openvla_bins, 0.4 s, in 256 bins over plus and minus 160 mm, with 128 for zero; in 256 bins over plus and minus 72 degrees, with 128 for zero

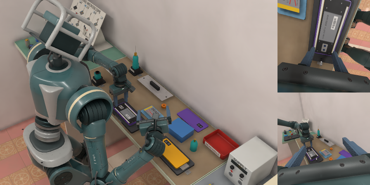R 62 79 1357, 1 -58 81, 98 -15 -12, 110. L -96 49 1734, 0 77 64, -82 37 -44, 52. Base. Camera 1203, 0 -77 -64

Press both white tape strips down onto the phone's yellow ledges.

128 128 128 128 128 128 255 127 139 136 127 128 128 120 128 128 128
